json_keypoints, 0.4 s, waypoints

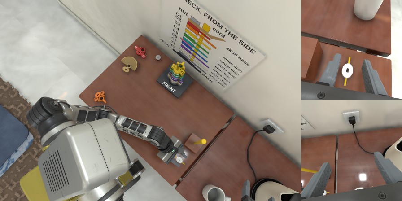R 451 -415 356, 65 20 -73, 30 -96 0, 80. L 342 -212 67, 14 -71 -69, -98 -19 0, 40. Base. Camera 253 -97 1117, 14 18 -97, 79 -61 0
{"right": {"points": [373.2, -439.4, 444.4, 436.4, -367.5, 356.5, 465.8, -462.9, 356.4]}, "left": {"points": [325.0, -126.8, 150.2, 312.7, -217.5, 67.0, 371.2, -205.9, 67.1]}, "base": [0.0, 0.0, 0.000]}

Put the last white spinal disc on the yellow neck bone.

{"left": {"points": [325.5, -127.3, 100.0, 313.3, -218.0, 16.8, 371.8, -206.3, 17.0]}}
